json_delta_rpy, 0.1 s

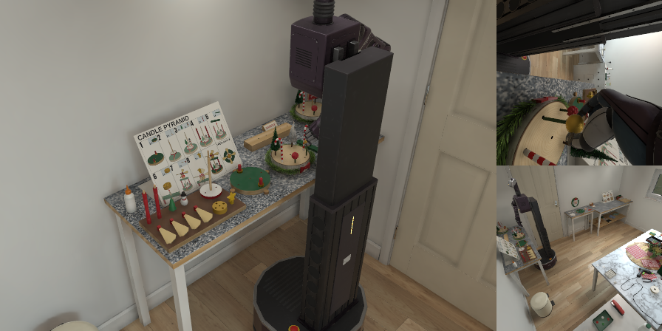R 213 -164 908, 57 31 -77, -50 87 -2, 15, tips 12 20 104, 12 58 105, 5 37 56, -8 34 50, -18 34 45. Base. Camera -874 1145 1949, 61 -55 -57, -67 -74 -1

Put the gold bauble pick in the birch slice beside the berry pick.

{"arm": {"position": {"x": 0.1, "y": 1.9, "z": -1.3}, "grip": 0.00}}
